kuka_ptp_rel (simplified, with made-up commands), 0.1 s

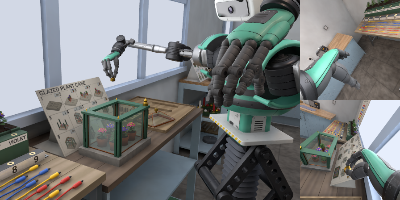R joints 80 73 -67 42 127 -93 -59, 447 -549 287, -9 35 -93, 79 59 14, 8, tips 14 34 124, 23 56 125, 6 57 125, -10 43 56, -22 41 51. L joints 67 122 -35 120 99 -80 32, 299 484 450, 0 1 -100, -91 -42 0, 96, tips 15 12 123, 21 -106 124, 4 -106 125, -13 -107 122, -28 -104 102. Torso joints 370. Base. Camera 528 887 550, -19 -95 -26, -98 18 5

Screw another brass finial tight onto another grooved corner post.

R: PTP_REL {A1 0.17, A2 -1.57, A3 0.23, A4 -0.98, A5 -0.31, A6 -2.48, A7 -2.52}
R: GRIP(0.0)
